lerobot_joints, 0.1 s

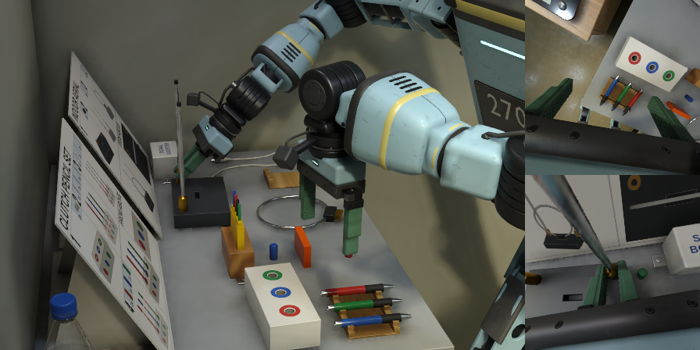R joints 59 87 -73 97 31 -23 66, 477 -589 56, 68 -15 -72, -21 -98 1, 17. L joints 104 14 -80 90 -96 98 -105, 485 19 211, 0 0 -100, 0 -100 0, 110. Torso joints 455. Base. Camera 1068 978 795, -41 -82 -41, -90 45 0
{"right_j1.pos": 58.7, "right_j2.pos": 86.8, "right_j3.pos": -72.9, "right_j4.pos": 97.4, "right_j5.pos": 31.1, "right_j6.pos": -22.7, "right_j7.pos": 66.4, "right_grip.pos": 15, "left_j1.pos": 104.3, "left_j2.pos": 14.2, "left_j3.pos": -80.5, "left_j4.pos": 89.8, "left_j5.pos": -96.3, "left_j6.pos": 97.9, "left_j7.pos": -105.4, "left_grip.pos": 100, "t1.pos": 454.7, "forward.pos": 0.0, "left.pos": 0.0, "turn_left.pos": 0.0}

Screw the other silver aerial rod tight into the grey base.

{"right_j1.pos": 58.0, "right_j2.pos": 85.3, "right_j3.pos": -71.2, "right_j4.pos": 99.7, "right_j5.pos": 25.0, "right_j6.pos": -32.3, "right_j7.pos": 77.9, "right_grip.pos": 0, "left_j1.pos": 104.3, "left_j2.pos": 14.2, "left_j3.pos": -80.5, "left_j4.pos": 89.8, "left_j5.pos": -96.3, "left_j6.pos": 97.9, "left_j7.pos": -105.4, "left_grip.pos": 100, "t1.pos": 454.7, "forward.pos": 0.0, "left.pos": 0.0, "turn_left.pos": 0.0}
